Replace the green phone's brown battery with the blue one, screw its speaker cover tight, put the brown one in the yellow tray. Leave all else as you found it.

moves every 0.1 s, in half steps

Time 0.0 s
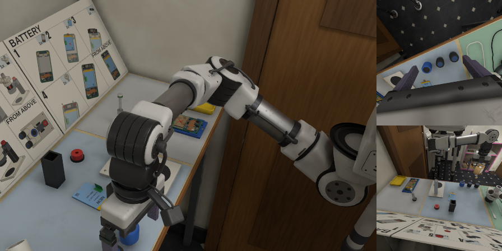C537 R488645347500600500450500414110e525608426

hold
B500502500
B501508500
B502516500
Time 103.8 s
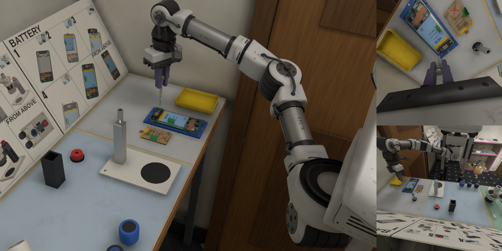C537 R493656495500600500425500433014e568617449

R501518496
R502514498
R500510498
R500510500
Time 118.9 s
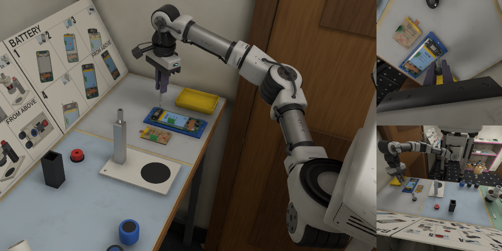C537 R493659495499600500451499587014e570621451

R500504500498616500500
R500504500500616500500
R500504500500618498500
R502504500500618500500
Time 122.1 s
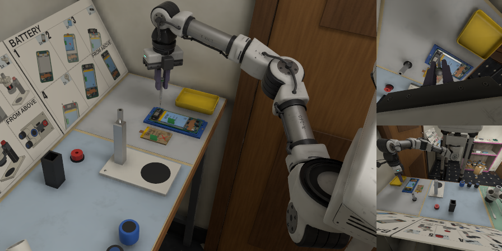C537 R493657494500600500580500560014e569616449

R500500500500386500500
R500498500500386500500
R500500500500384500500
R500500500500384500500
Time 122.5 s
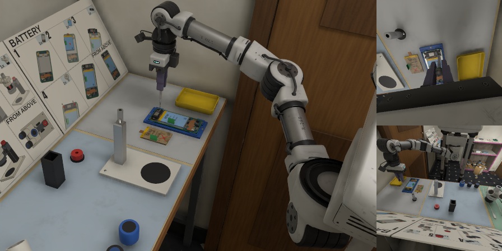C537 R493657494500600500519500598014e569617450

R500500500500384500500
R500498500500384500500
R500500500500384500500
R500500500500384500500
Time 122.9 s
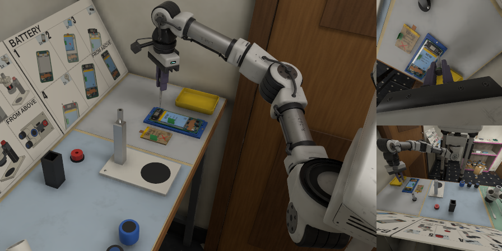C537 R493657494499600500439499579014e569620450

R500500500500384498500
R500498500500384498500
R498498500500384500500
R500498500500384500500
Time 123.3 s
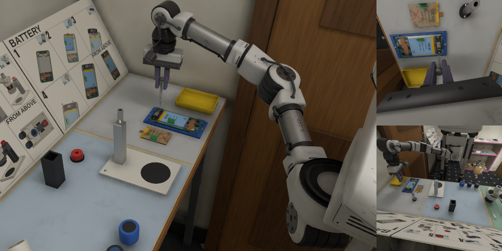C537 R493657495500600500400500506014e569621451

R500500500500384500500
R500500500500388498500
R500500500500410498500
R500500498500438500500
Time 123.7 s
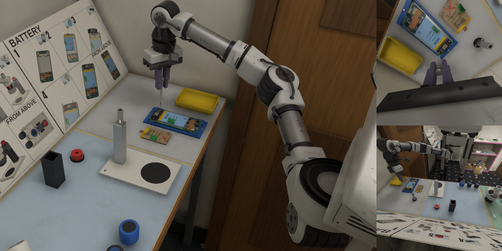C537 R493657495500600500421500439014e568622451

R500500500500468500500
R500500500500488500500
hold
hold
hold
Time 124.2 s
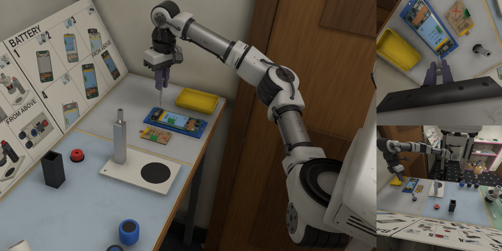C537 R493657494500600500427500431014e568623451

R500508500
R498514500
R500516500
R500512500500504500500
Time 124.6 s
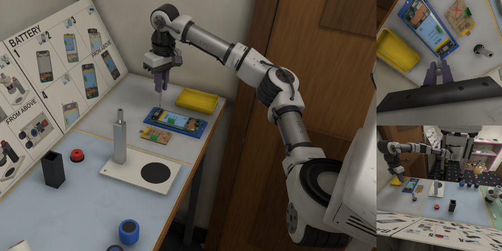C537 R493659494500600500427500432014e569624451

R500508500500522500500
R500506500500546500500
R500506500500576500500
R500506500500598500500
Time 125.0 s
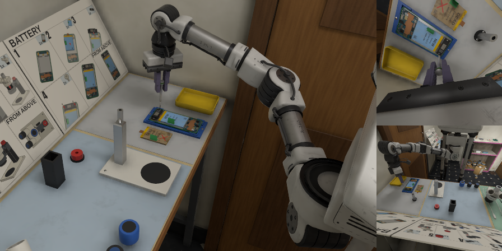C537 R493659494500600500406500466014e569623451

R500506502500610500500
R500506502498612500500
R502506500498612500500
R502506500500612500500
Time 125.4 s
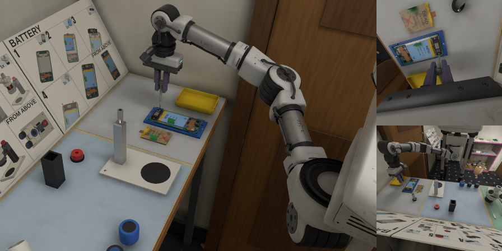C537 R493659494500600500411500545014e569622451

R502506500500614500500
R500506500500614498500
R500506500500612498500
R500506500500612500500
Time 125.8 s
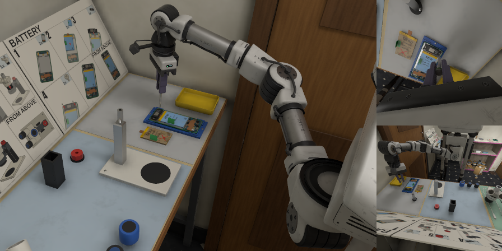C537 R493659494500600501472499596014e569620451

R502506500498612500500
R502506500498612500500
R500506500500614500500
R500506500500614498500
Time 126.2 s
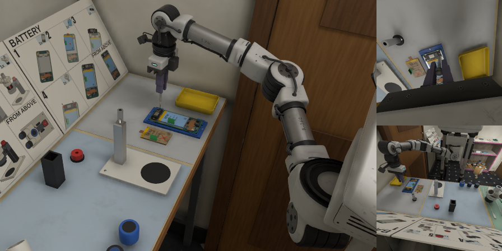C537 R493659494500600501551500586014e570618450

R500506500500612498500
R500506500500612500500
R502506500500612500500
R502506500498612500500
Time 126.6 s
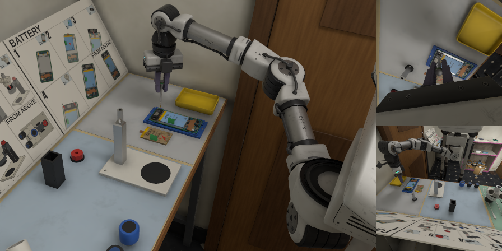C537 R493659494500600500597500522014e570616449

R500506500498612500500
R500506500500608500500
R500506500500584498500
R500504500500558498500
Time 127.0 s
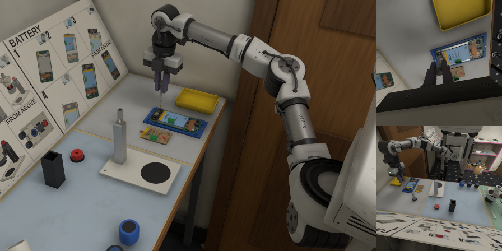C537 R493659494500600500590500456014e570613448

R500498502500532500500
R500490502500508500500
R500488500500476500500
R500490498500446500500
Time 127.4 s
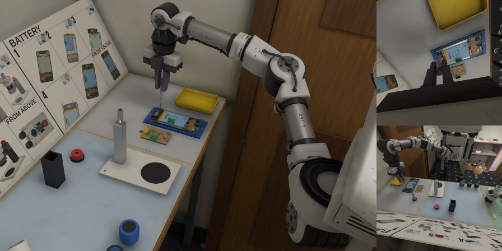C537 R493658494500600500591500458014e569612448

R500496500500416500500
R500496502500398500500
R500496500500408500500
R500496500500434500500
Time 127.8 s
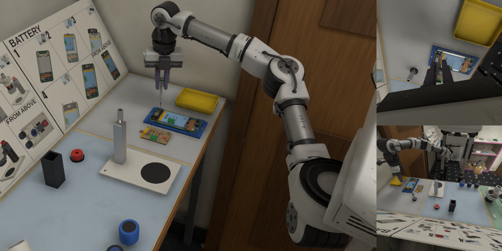C537 R493657494500600500596500526014e569614449

R500498500500466500500
R500500500500488500500
hold
hold
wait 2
